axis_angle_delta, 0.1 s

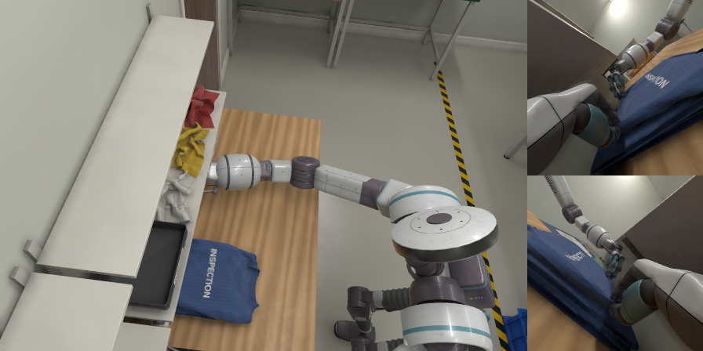R 928 -117 850, 24 57 -79, -6 82 57, 0, tips 21 50 152, 30 69 155, 6 66 152. L 924 119 852, 27 -49 -83, -5 85 -52, 0, tips 21 -54 151, 30 -72 155, 6 -65 152. Base. Camera 632 519 2194, 1 -59 -81, -99 -10 7

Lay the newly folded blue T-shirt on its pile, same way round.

right position: -0.2 0.0 0.2; rotation: -0.24 -0.96 0.15 0.2; thumb: 0.3 1.9 -0.7; index: -0.1 -1.7 -0.7; middle: 0.0 -0.3 -0.2
left position: -0.2 0.1 0.2; rotation: 0.36 -0.85 0.39 0.2; thumb: 0.2 -0.5 -0.1; index: -0.1 1.0 -0.3; middle: 0.0 -0.2 0.1
base: 3.8 0.1 0.0
